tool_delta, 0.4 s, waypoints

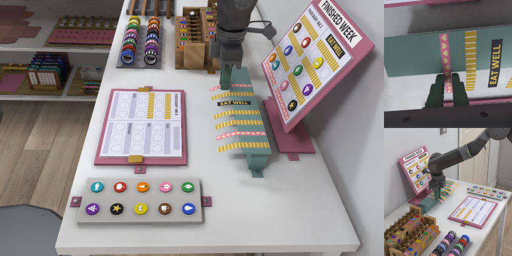R 104 486 732, 0 100 0, 4 0 -100, 12. Camera 564, 3 66 75, 100 -5 0

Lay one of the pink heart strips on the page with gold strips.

R495500479500500506497
